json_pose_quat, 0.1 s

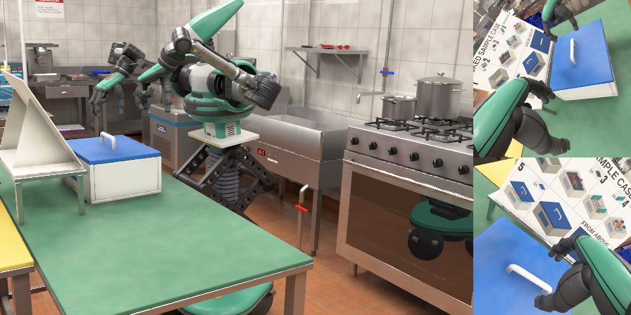R 507 109 267, -1 0 -100, 100 5 -1, 69, tips 15 4 125, 24 88 126, 7 88 126, -10 40 63, -21 39 59. L 472 409 326, -1 1 -100, -50 87 1, 71, tips 15 -4 125, 23 -90 126, 6 -89 126, -10 -40 66, -21 -39 59. Base. Camera 1091 1772 548, -54 -81 -24, -83 55 3
{"right": {"position": [0.507, 0.109, 0.267], "rotation": [0.003, -0.687, -0.726, 0.004], "gripper": 0.069, "thumb": [0.015, 0.004, 0.125], "index": [0.024, 0.088, 0.126], "middle": [0.007, 0.088, 0.126], "ring": [-0.010, 0.040, 0.063], "little": [-0.021, 0.039, 0.059]}, "left": {"position": [0.472, 0.409, 0.326], "rotation": [0.002, 0.257, -0.966, -0.004], "gripper": 0.071, "thumb": [0.015, -0.004, 0.125], "index": [0.023, -0.090, 0.126], "middle": [0.006, -0.089, 0.126], "ring": [-0.010, -0.040, 0.066], "little": [-0.021, -0.039, 0.059]}, "base": [0.000, 0.000, 0.000]}

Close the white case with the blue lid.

{"right": {"position": [0.493, 0.108, 0.304], "rotation": [0.003, -0.687, -0.726, 0.006], "gripper": 0.071, "index": [0.024, 0.089, 0.126], "middle": [0.007, 0.089, 0.126], "ring": [-0.010, 0.040, 0.065]}, "left": {"position": [0.472, 0.408, 0.326], "thumb": [0.015, -0.003, 0.125], "little": [-0.022, -0.040, 0.059]}}
